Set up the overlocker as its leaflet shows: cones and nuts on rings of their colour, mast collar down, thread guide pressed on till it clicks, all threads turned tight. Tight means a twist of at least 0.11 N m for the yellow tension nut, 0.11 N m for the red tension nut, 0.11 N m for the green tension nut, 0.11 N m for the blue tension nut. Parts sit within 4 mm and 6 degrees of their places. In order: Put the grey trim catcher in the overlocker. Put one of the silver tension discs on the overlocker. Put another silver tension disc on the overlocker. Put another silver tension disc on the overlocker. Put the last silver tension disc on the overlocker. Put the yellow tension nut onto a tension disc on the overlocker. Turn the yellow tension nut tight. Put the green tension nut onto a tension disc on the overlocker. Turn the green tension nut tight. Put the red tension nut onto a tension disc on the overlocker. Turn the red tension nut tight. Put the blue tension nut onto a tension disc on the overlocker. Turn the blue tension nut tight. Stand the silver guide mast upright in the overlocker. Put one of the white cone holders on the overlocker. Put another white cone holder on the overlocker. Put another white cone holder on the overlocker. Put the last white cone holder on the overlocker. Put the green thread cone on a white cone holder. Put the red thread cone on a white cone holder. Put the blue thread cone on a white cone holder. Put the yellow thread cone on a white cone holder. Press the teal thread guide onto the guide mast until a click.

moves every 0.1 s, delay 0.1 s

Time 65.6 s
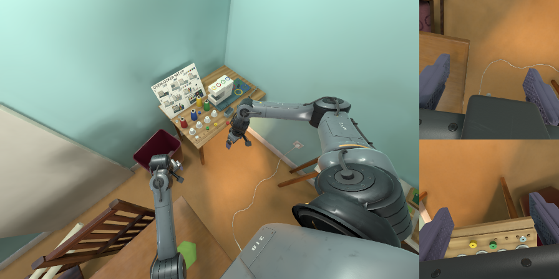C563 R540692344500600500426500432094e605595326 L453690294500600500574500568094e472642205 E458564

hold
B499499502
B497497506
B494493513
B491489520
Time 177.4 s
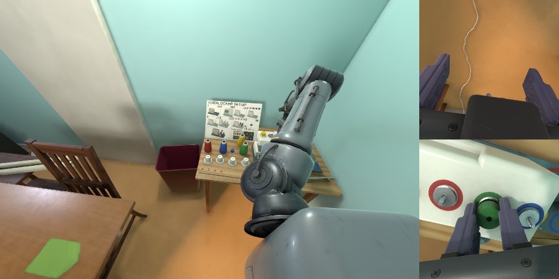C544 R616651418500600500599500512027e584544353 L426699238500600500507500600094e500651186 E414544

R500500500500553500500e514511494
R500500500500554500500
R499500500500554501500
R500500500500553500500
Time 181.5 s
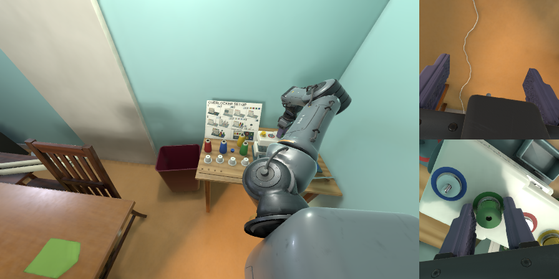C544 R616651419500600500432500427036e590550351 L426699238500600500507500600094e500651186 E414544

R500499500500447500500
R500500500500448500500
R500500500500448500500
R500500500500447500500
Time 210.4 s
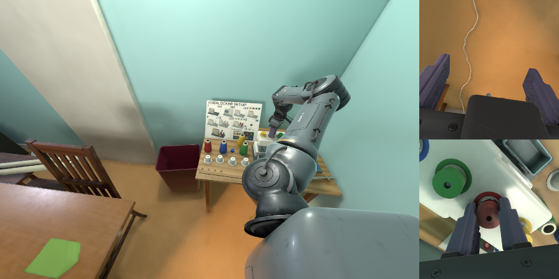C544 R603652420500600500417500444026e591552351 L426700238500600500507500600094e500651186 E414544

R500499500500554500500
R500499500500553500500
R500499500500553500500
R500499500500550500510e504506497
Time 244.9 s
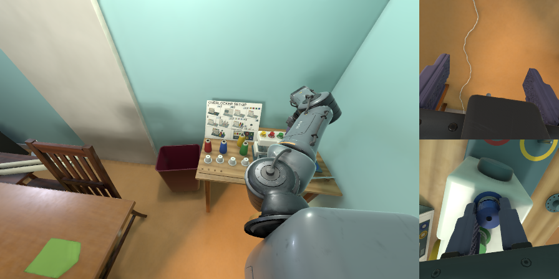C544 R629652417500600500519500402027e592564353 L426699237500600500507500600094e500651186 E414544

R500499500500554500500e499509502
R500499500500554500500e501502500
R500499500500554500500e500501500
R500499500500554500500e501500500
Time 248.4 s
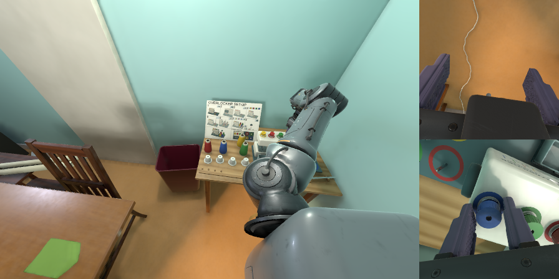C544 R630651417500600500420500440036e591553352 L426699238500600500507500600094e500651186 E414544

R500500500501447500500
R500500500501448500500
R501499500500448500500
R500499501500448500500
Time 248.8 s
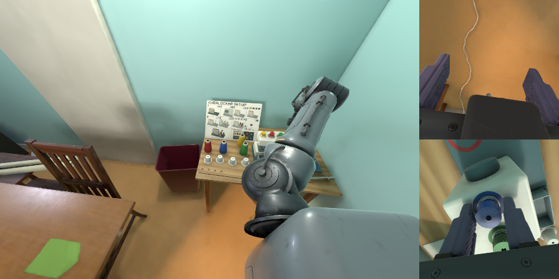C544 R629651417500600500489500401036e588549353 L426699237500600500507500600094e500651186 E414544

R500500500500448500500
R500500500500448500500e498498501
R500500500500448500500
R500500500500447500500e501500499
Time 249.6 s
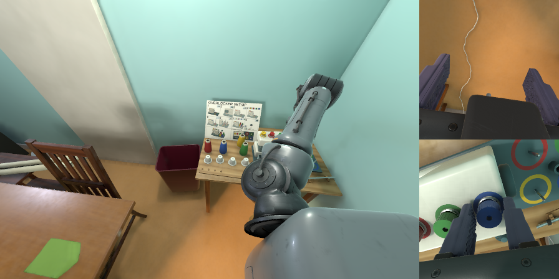C544 R629651417500600500600500494036e586548354 L426700238500600500507500600094e500651186 E414544

R500500500500448500500e500500500
R500500500500447500500e502501499
R501500500500447500500
R501500500500451500500e501501500
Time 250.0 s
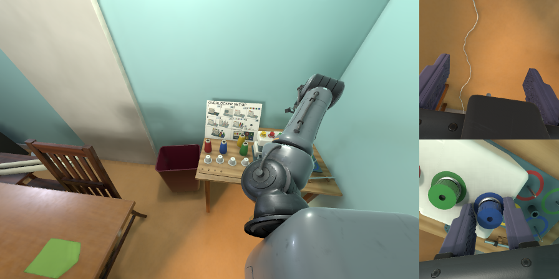C544 R629651417500600500574500568036e586548354 L426700237500600500507500600094e500651186 E414544

R500500500500470500500
hold
R500500500500498500500
R499500500500500500464
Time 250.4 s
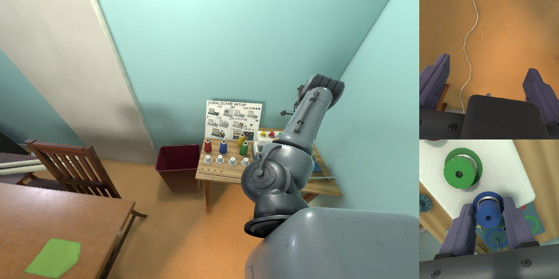C544 R630652417500600500544500590036e586548354 L426700237500600500507500600094e500651186 E414544

hold
hold
hold
hold
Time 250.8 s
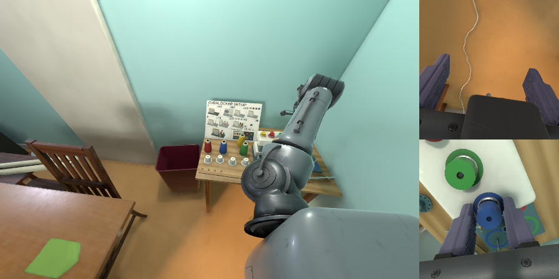C544 R629651417500600500544500590030e586548354 L426700238500600500507500600094e500651186 E414544

hold
R500500500500504500500
R501500500500523500500
R500500500500543500500
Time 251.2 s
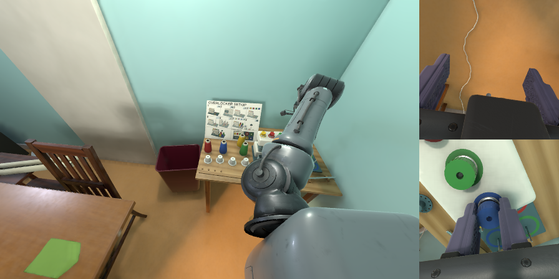C544 R629652417500600500551500586026e587549353 L426700238500600500507500600094e500651186 E414544

R500500500500552500500
R500500500500554500500
R500500500500554500500
R500500500500553500500
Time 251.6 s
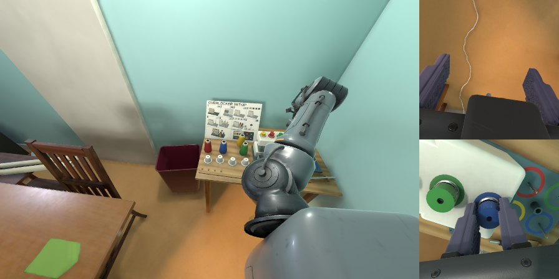C544 R629652417500600500597500524026e590552352 L426700238500600500507500600094e500651186 E414544

R500499500500553500500
R500499500500554500500e507515498
R500499500500554500500
R500499500500553500500
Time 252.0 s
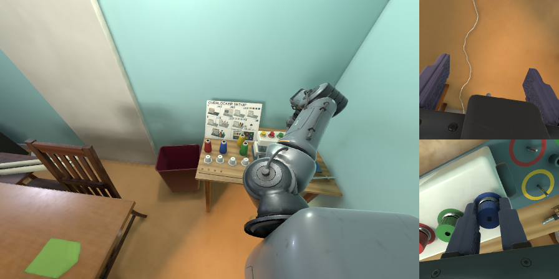C544 R630652417500600500584500445026e592558352 L426700237500600500507500600094e500651186 E414544

R500499500500553500500
R500499500500554500500
R499499500500554500500
R499499500500554500500
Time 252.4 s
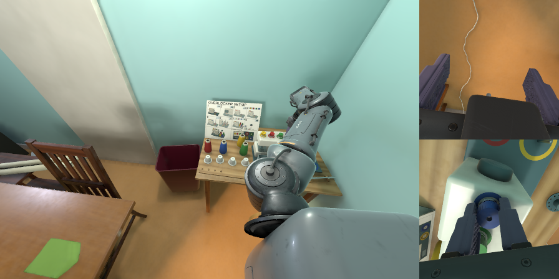C544 R630652417500600500516500401026e592565353 L426700237500600500507500600094e500651186 E414544

R499499500500554500500e499505501
R499499500500553500500e501501500
R500499500500553500500e501500500
R500499501500554500500e501498500
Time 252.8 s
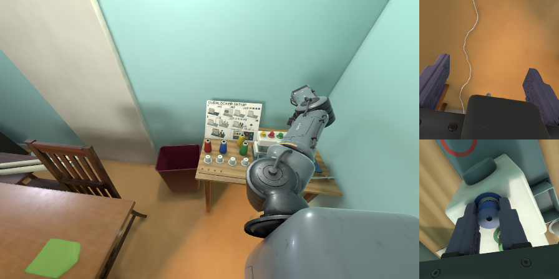C544 R630652417500600500439500421026e592567353 L426700238500600500507500600094e500651186 E414544

R500499501500554500500e500499501
R500499501500553500500e500499500
R500499501500553500500e502499500
R500499501500554500500e500500500
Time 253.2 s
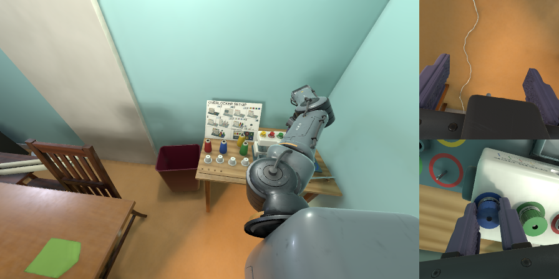C544 R630652417500600500400500491026e592567353 L426700237500600500507500600094e500651186 E414544

R500499501500554500500e500500500
R500499501500554500500e499501500
R500499501500554500500e499501500
R500499501500554500500
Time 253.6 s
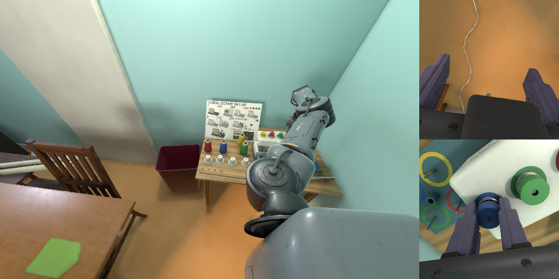C544 R629652417500600500426500568026e592567353 L426700237500600500507500600094e500651186 E414544

R500499501500554500500
R500499501499550500510
R500499500500531500500e495507505
Re503500499
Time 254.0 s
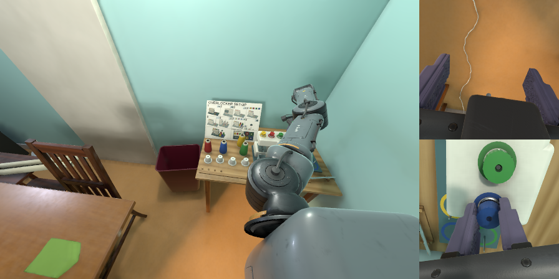C544 R629652417500600500493500600026e590572356 L426700237500600500507500600094e500651186 E414544

R500499500500501500500e501498499 Le500502501
Re501499500
Re500500500
Re500500500
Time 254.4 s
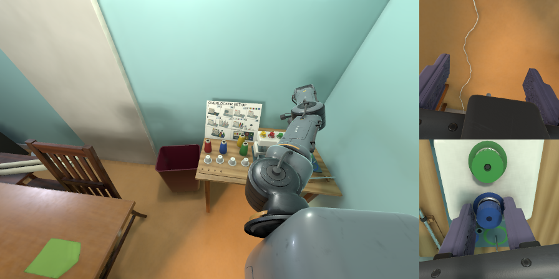C544 R629652417500600500497500600036e590571355 L426700237500600500507500600094e500651186 E414544

Re500501500
Re499500499
Re500499500
Re499500500 Le500502501
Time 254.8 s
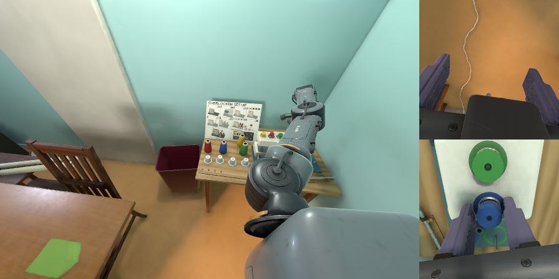C544 R629652417500600500497500600036e590572355 L426700238500600500507500600094e500651186 E414544

Re500500500
Re500500499
Re501499500
Re500500501
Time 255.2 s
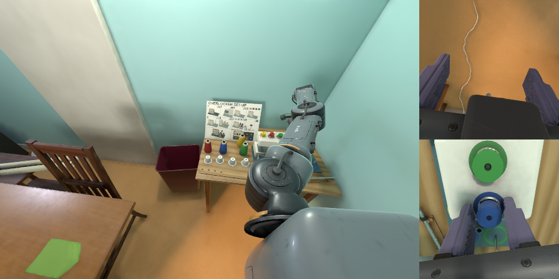C544 R629652417500600500497500600036e590572355 L426700238500600500507500600094e500651186 E414544

Re500500501 Le500503500
R500500500500496500500 L500500500
R501499500500477500500e505491496
R501499500500458500500
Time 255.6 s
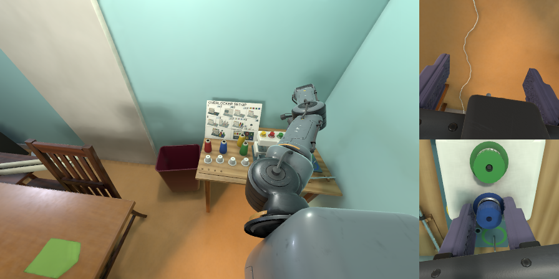C544 R630651417500600500481500598036e591570355 L426699237500600500507500600094e500651186 E414544

R500501500500449500500
R499501500500447500500
R500500499500447500500
R500499500500447500500
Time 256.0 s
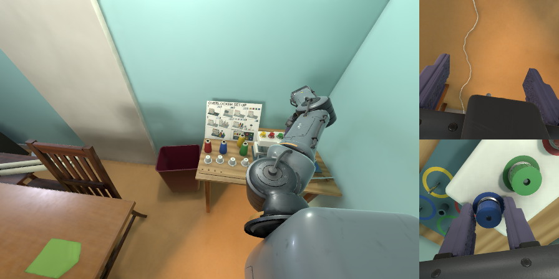C544 R629652417500600500417500555036e593565353 L426700238500600500507500600094e500651186 E414544

R500499501500447500500
R500500501500447500500
R500501500500447500500
R500500500501447500500
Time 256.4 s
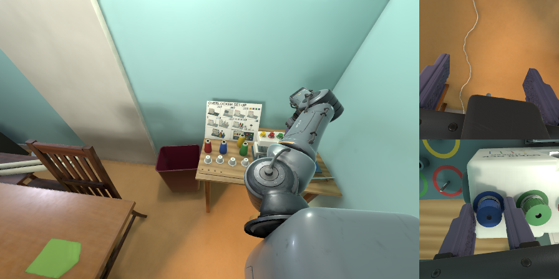C544 R630652417500600500403500477036e592559352 L426700238500600500507500600094e500651186 E414544

R500500500501447500500
R500500500500447500500
R500500500500448500500
R500499500500448500500
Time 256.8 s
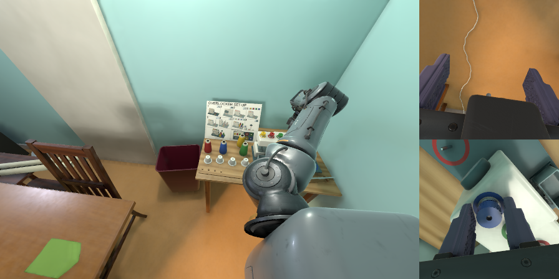C544 R629652417500600500450500413036e590553352 L426700238500600500507500600094e500651186 E414544

R500499500500447500500
R500500500501447500500
R500500500501447500500
R500500500500447500500
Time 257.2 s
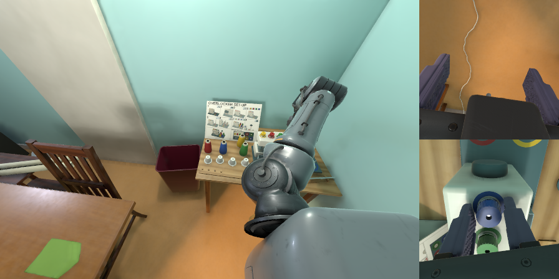C544 R630652417500600500529500404036e587549353 L426700238500600500507500600094e500651186 E414544

R500500500500447500500e497498502
R500500501500448500500e501501500
R500500500500447500500
R500500500500447500500e500500500
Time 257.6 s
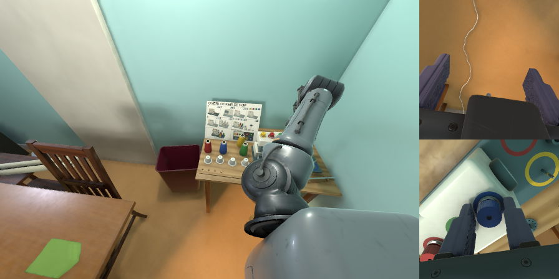C544 R629653417500600500590500456036e586549354 L426701238500600500507500600094e500651186 E414544

R501500500500447500500
R500500500500447501500e500500499
R500499500500447500500e502500498
R500500501501447500500
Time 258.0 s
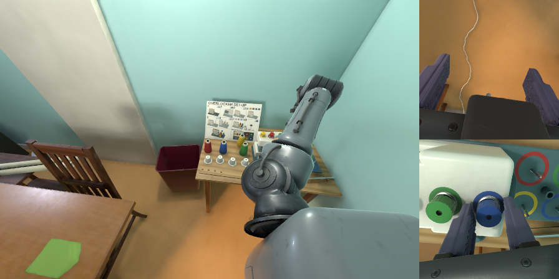C544 R629652417500600500594500535036e586549354 L426700238500600500507500600094e500651186 E414544

R500500500500447500500e500500500
R500500499500450500500
R500500500500469500500e501500499
hold
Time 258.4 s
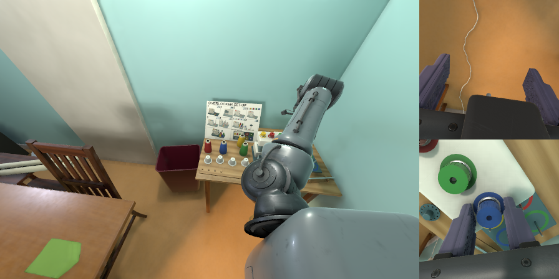C544 R630652417500600500552500586036e586549354 L426700238500600500507500600094e500651186 E414544

hold
R500500500500500500464
hold
hold
hold
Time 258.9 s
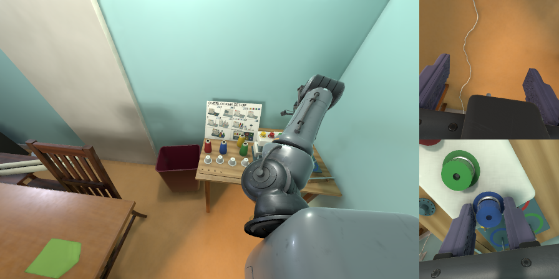C544 R630652417500600500551500586026e586549354 L426700238500600500507500600094e500651186 E414544

hold
hold
R500500500500504500500
R500500500500522500500
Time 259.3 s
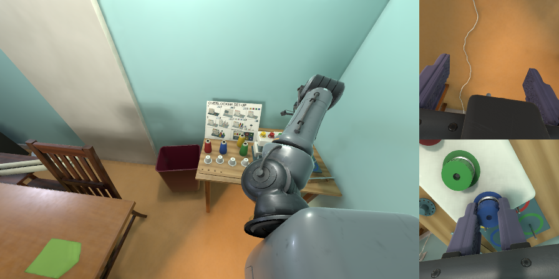C544 R630652417500600500553500585025e587549354 L426700238500600500507500600094e500651186 E414544

R500500500500542500500
R500500500500551500500
R500500500500552500500
R500500500500553500500
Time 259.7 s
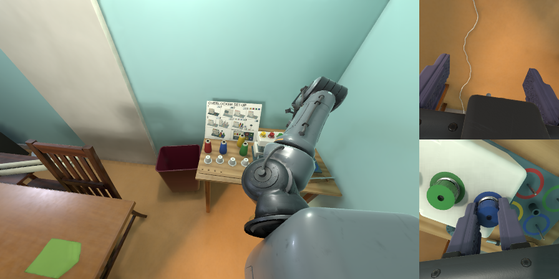C544 R630652417500600500596500530025e589551352 L426700238500600500507500600094e500651186 E414544

R500500500500553500500
R500500500500552500500
R500500500500552500500
R500500500500552500500
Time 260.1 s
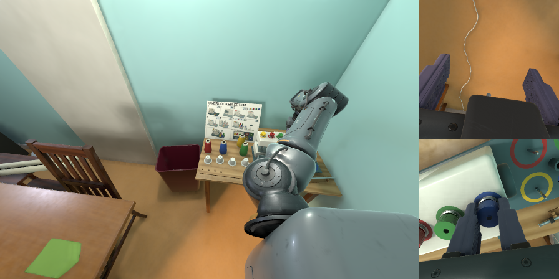C544 R630652417500600500587500451025e592556352 L426700238500600500507500600094e500651186 E414544

R500500500500552500500
R500500500500552500500
R500500500500552500500
R500500500500552500500
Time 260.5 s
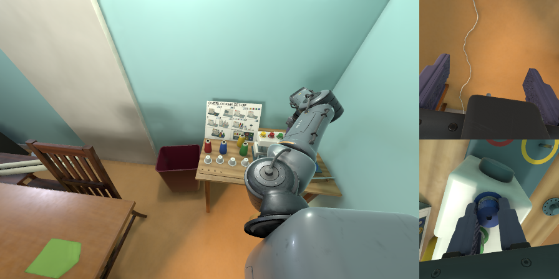C544 R630652417500600500525500403025e593562352 L426700238500600500507500600094e500651186 E414544

R500500500500553500500
R500500500500553500500
R500500500500552500500e499506502
R500500500500552500500e501500500
